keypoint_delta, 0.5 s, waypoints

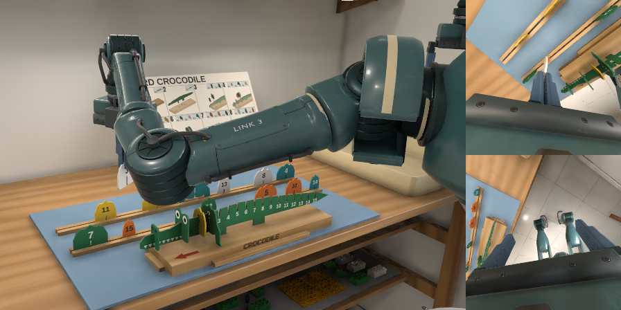R 475 139 968, 0 100 0, 97 0 -24, 110. L -194 300 857, -1 100 1, 94 2 -33, 2. Base. Camera 469, 1 31 95, 100 -4 0

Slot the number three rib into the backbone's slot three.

R500500500 L637501483498499512507500485 B500500500
